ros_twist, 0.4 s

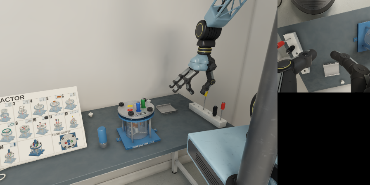R 437 59 229, 1 7 -100, 8 99 7, 32, tips 0 -29 176, 30 124 157, 0 26 178, -30 124 157. Base. Camera -278 473 535, 92 -15 -37, -18 -98 -4

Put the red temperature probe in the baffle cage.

twist: {linear: {x: 0.010, y: -0.267, z: -0.032}, angular: {x: -0.01, y: 0.01, z: -0.01}}
gripper: {position: 0.032}
thumb: {thumb_x: 0.000, thumb_y: 0.000, thumb_z: 0.000}
index: {index_x: 0.000, index_y: 0.000, index_z: 0.000}
middle: {middle_x: 0.000, middle_y: 0.000, middle_z: 0.000}
ring: {ring_x: 0.000, ring_y: 0.000, ring_z: 0.000}
cmd_vel: {linear: {x: 0.000, y: 0.000}, angular: {z: 0.000}}
